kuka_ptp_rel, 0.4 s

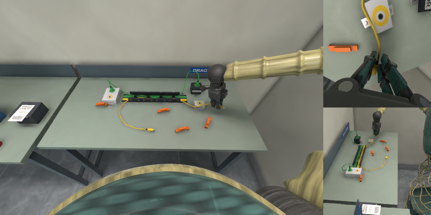R joints 127 59 37 123 83 78 17, 599 -400 84, 1 -31 -95, 65 -72 24, 14. Torso joints 623. Base. Head -8 50. Camera 127 -12 667, 64 -9 -76, -14 -99 0

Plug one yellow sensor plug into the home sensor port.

PTP_REL {A1 -1.51, A2 -3.14, A3 2.85, A4 -0.01, A5 -0.87, A6 1.84, A7 37.04}
GRIP(0.2)
